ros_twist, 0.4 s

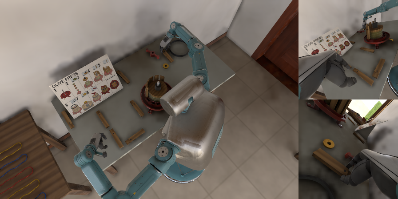R 514 -569 771, 0 0 -100, 45 89 0, 13, tips 15 28 124, 16 67 125, 6 44 68. L 460 321 947, -26 -22 -94, -64 77 0, 19, tips 15 -23 125, 15 -70 126, 7 -43 74. Base. Camera 114 457 2107, 20 -39 -90, -88 -48 1

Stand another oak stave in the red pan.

right_twist: {linear: {x: -0.053, y: 0.026, z: 0.115}, angular: {x: 0.00, y: 0.00, z: 0.00}}
right_gripper: {position: 0.000}
right_thumb: {thumb_x: 0.000, thumb_y: 0.000, thumb_z: 0.000}
right_index: {index_x: 0.000, index_y: 0.000, index_z: 0.000}
right_middle: {middle_x: 0.000, middle_y: 0.000, middle_z: 0.000}
left_twist: {linear: {x: 0.000, y: 0.000, z: 0.000}, angular: {x: 0.00, y: 0.00, z: 0.00}}
left_gripper: {position: 0.019}
left_thumb: {thumb_x: 0.000, thumb_y: 0.000, thumb_z: 0.000}
left_index: {index_x: 0.000, index_y: 0.000, index_z: 0.000}
left_middle: {middle_x: 0.000, middle_y: 0.000, middle_z: 0.000}
cmd_vel: {linear: {x: 0.000, y: 0.000}, angular: {z: 0.000}}
